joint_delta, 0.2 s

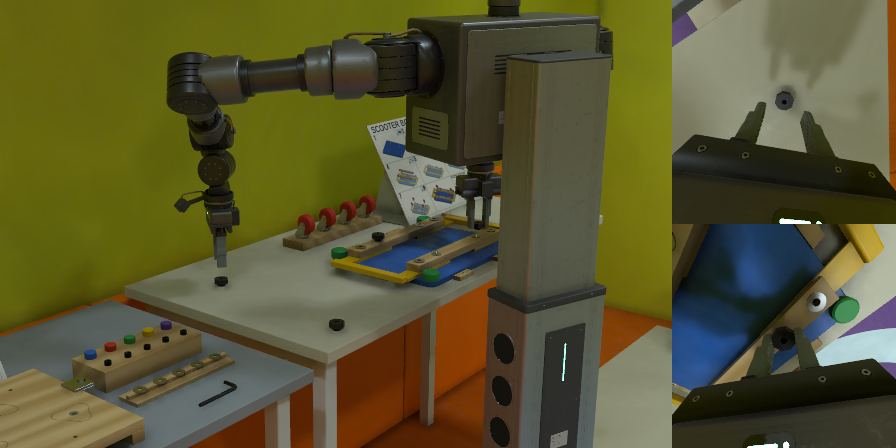R joints 83 27 -122 126 -64 -25 -162, 348 -203 76, 0 1 -100, -23 -97 0, 29. L joints 85 57 -120 97 -57 -6 20, 452 453 66, 0 0 -100, 95 -30 0, 50. Torso joints 853. Base. Camera -1431 1272 727, 83 -49 -28, -51 -86 0

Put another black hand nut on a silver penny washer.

R496489500502497496513494 B500500500
